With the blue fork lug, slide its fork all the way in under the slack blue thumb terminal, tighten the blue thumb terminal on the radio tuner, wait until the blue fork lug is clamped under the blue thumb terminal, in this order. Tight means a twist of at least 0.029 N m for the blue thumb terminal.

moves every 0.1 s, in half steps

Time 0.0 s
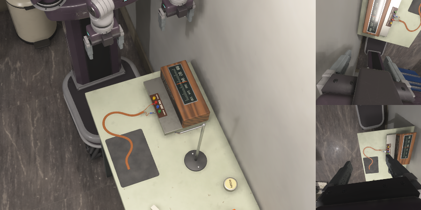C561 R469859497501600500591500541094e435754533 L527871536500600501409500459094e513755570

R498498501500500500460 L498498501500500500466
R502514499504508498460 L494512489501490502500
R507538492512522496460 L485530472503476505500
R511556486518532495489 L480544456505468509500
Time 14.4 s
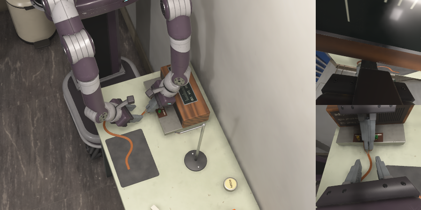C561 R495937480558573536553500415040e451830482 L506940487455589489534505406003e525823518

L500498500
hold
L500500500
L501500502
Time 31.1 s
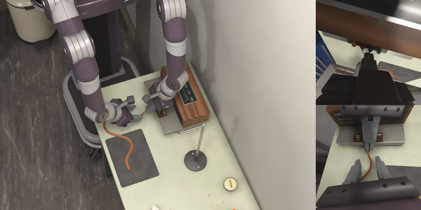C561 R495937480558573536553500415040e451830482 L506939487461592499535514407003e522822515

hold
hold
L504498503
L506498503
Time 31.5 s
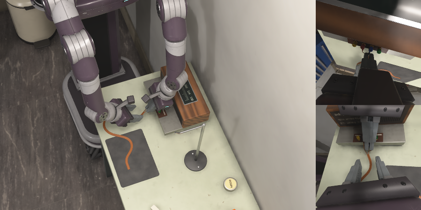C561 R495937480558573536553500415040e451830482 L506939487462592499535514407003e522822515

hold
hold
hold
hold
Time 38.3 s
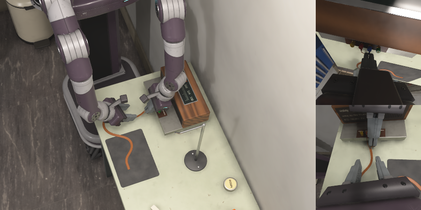C561 R489935480558573536553500415040e446828480 L505940486463593498529509405003e520822515

L496512497482510491500
L500514500491506496500
L501514502
L501510502
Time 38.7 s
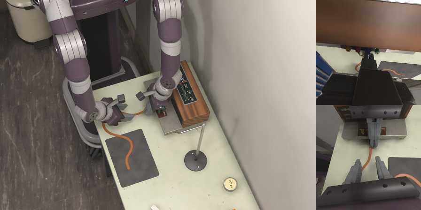C561 R487935480558573536553500415040e445828480 L504943485467594492524501403003e519824516

L501504502498500501514
L501498502497500499509
hold
L499498503500500500500
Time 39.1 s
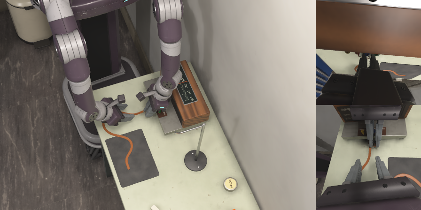C561 R487935480558573536553500415040e445828480 L504944485467594492524500403012e519824516

hold
hold
hold
hold
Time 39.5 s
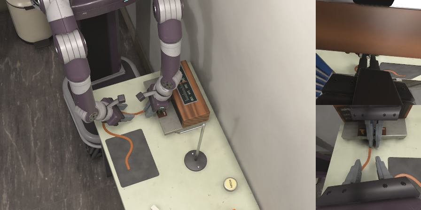C561 R487935480558573536553500415040e445828480 L504944485467594492524500403012e519825516

hold
L499500503500500496500
L501502502501500493500
L500500500502500495500
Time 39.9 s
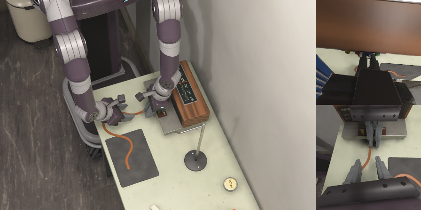C561 R487935480558573536553500415040e445828480 L504944485469595492524500403012e518824516

hold
L499498503
hold
hold
L500500504
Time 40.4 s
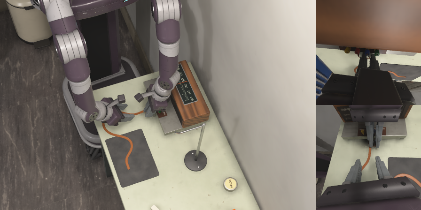C561 R487935480558573536553500415040e445828480 L504944485470595493524500403012e518824515

hold
hold
hold
L499498503500500500488
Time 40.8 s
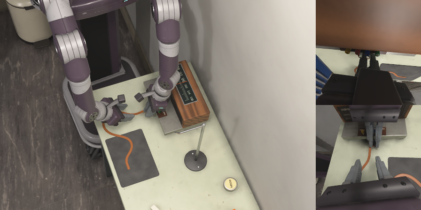C561 R487935480558573536553500415040e445828480 L504944486470595493524500403012e518824515

hold
hold
hold
hold
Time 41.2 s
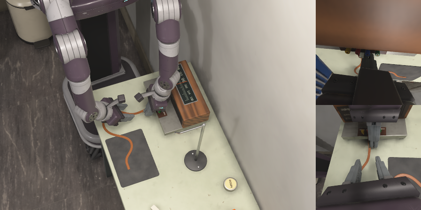C561 R487935480558573536553500415040e445828480 L504944486470595493524500403003e518824515

hold
R505500502 L499486503
R513500503 L499476503501498502500
R517500502 L500474504501492511500
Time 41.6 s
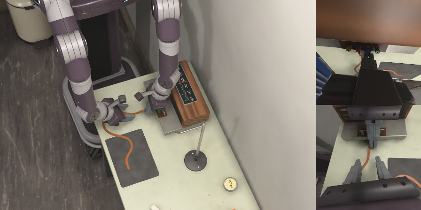C561 R489935480558573536553500415040e446828480 L504942486470595493525500403003e518822516

R520502503 L504482507504486521500
R522502502 L506486508505484522500
R522502502 L507490505505488518500
R519502502 L505494504
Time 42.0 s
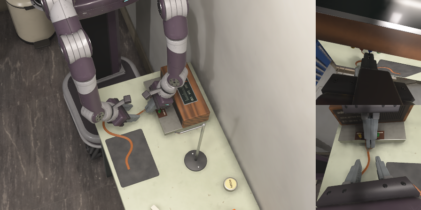C561 R493936480558573536553500415040e449829481 L505939487458590492534507406003e523822517

R517502502 L502498504501498502500
R510500502 L499498503
hold
R501498502
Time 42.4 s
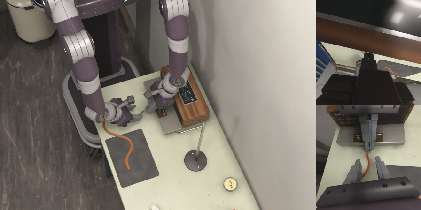C561 R495937480558573537553500415040e451830482 L505939487458590492534508406003e524822517

hold
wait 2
L502498504
L505498506
hold
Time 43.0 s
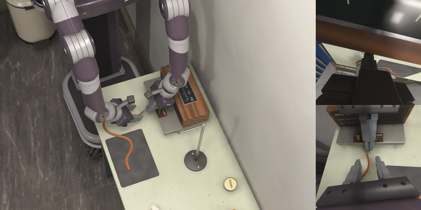C561 R495937480558573536553500415040e451830482 L506939487458590492534508406003e524822517

hold
hold
hold
hold
L504500503
